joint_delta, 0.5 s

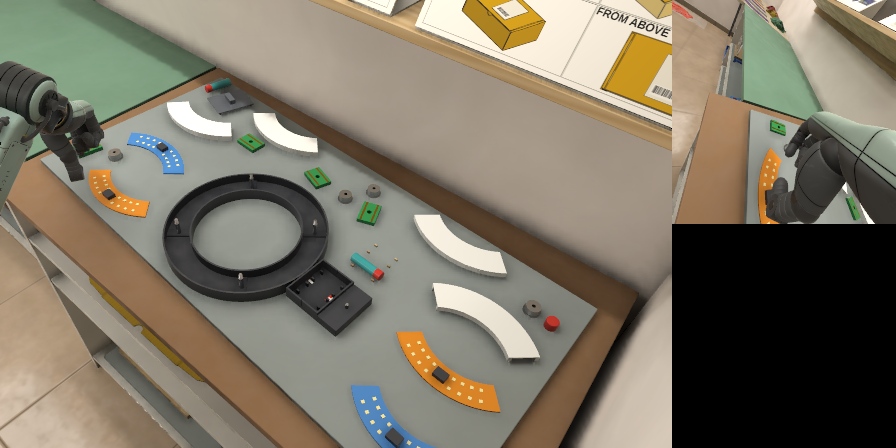R joints -16 34 93 19 -94 -36, 684 255 848, 10 -6 -99, 54 84 0, 23, tips 22 27 129, 22 84 131, 8 52 89, -13 48 80. Torso joints 500. Base. Camera 421 -594 1510, 53 45 -72, 68 -73 5

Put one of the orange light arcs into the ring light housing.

R556557377644455211495t500503500i500496499m500500499r500500499 B500500500
